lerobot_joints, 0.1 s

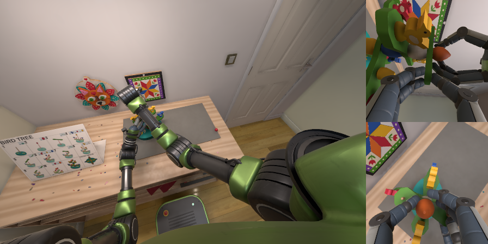R joints -33 42 78 -12 -76 158, 698 86 270, 29 -32 -90, -72 -69 1, 20, tips 0 -21 144, 12 8 143, -12 23 148. L joints 0 -2 91 147 -52 46, 635 93 241, 82 -57 1, -1 0 100, 5, tips 0 13 144, 12 -10 145, -12 -10 145. Torso joints 695. Base. Camera 107 -17 842, 58 -16 -80, -26 -97 0
{"right_j1.pos": -33.3, "right_j2.pos": 42.5, "right_j3.pos": 77.6, "right_j4.pos": -12.5, "right_j5.pos": -75.9, "right_j6.pos": 158.3, "right_grip.pos": 16, "right_thumb_x.pos": 0.0, "right_thumb_y.pos": -21.1, "right_thumb_z.pos": 144.0, "right_index_x.pos": 11.5, "right_index_y.pos": 8.5, "right_index_z.pos": 143.2, "right_middle_x.pos": -11.5, "right_middle_y.pos": 23.0, "right_middle_z.pos": 148.2, "left_j1.pos": -0.2, "left_j2.pos": -1.7, "left_j3.pos": 91.3, "left_j4.pos": 146.6, "left_j5.pos": -51.8, "left_j6.pos": 46.1, "left_grip.pos": 4, "left_thumb_x.pos": 0.0, "left_thumb_y.pos": 12.6, "left_thumb_z.pos": 144.3, "left_index_x.pos": 11.5, "left_index_y.pos": -9.6, "left_index_z.pos": 145.4, "left_middle_x.pos": -11.5, "left_middle_y.pos": -9.7, "left_middle_z.pos": 145.3, "t1.pos": 694.6, "forward.pos": 0.0, "left.pos": 0.0, "turn_left.pos": 0.0}

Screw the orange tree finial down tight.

{"right_j1.pos": -34.9, "right_j2.pos": 44.0, "right_j3.pos": 74.9, "right_j4.pos": -18.4, "right_j5.pos": -76.7, "right_j6.pos": 167.5, "right_grip.pos": 0, "right_thumb_x.pos": 0.0, "right_thumb_y.pos": -9.1, "right_thumb_z.pos": 140.0, "right_index_x.pos": 11.5, "right_index_y.pos": 6.1, "right_index_z.pos": 142.8, "right_middle_x.pos": -11.5, "right_middle_y.pos": 4.9, "right_middle_z.pos": 142.2, "left_j1.pos": -0.8, "left_j2.pos": -1.3, "left_j3.pos": 91.1, "left_j4.pos": 146.4, "left_j5.pos": -51.0, "left_j6.pos": 46.1, "left_grip.pos": 0, "left_thumb_x.pos": 0.0, "left_thumb_y.pos": -17.3, "left_thumb_z.pos": 126.3, "left_index_x.pos": 11.5, "left_index_y.pos": 13.8, "left_index_z.pos": 133.0, "left_middle_x.pos": -11.5, "left_middle_y.pos": 13.3, "left_middle_z.pos": 133.3, "t1.pos": 694.4, "forward.pos": -0.2, "left.pos": 0.1, "turn_left.pos": 0.0}
